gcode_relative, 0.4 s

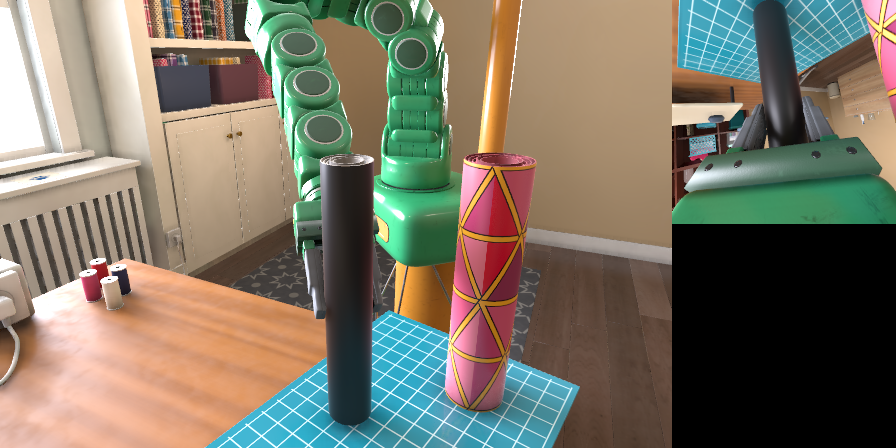R 406 565 160, 9 77 -63, -99 12 0, 51. Camera 533 965 409, -26 -90 -35, -96 28 -2

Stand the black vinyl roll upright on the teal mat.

G91 G1 X0.0 Y0.1 Z-10.0 A0.0 B0.0 C0.0 S40.8
